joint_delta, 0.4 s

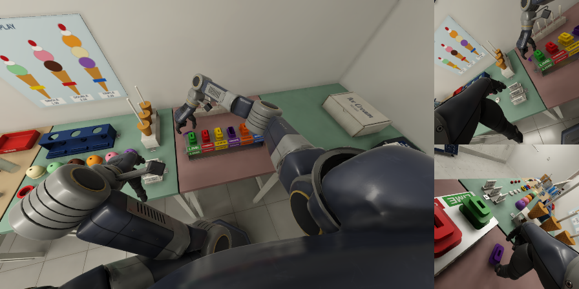R joints 10 73 -71 31 102 -80 -85, 604 -56 868, 0 0 -100, -15 99 0, 38, tips 15 10 124, 15 83 125, 7 44 74, -10 40 66, -21 39 60. L joints -78 49 49 142 -60 -115 -28, 327 118 1025, 0 0 -100, -100 0 0, 96, tips 15 12 123, 21 -106 124, 4 -106 125, -13 -107 122, -28 -104 102. Torso joints 571. Base. Camera 101 -27 1421, 54 -21 -82, -36 -93 0

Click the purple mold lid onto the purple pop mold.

R485485504468493508472488t499508500i500491500m500500500r500500500l500500500 B500500500
